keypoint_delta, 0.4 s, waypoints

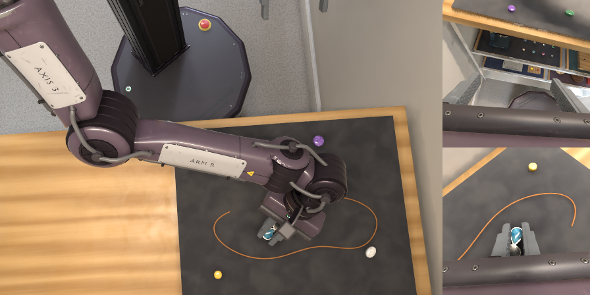R 109 810 -71, -35 79 -51, -83 0 56, 17. L 157 733 376, 6 73 -68, -98 -8 -17, 110. Base. Camera 840, 2 99 13, 100 -2 0

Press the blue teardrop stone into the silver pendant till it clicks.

R500495500487501509514501491 L500500500501500499501499499 B500500500
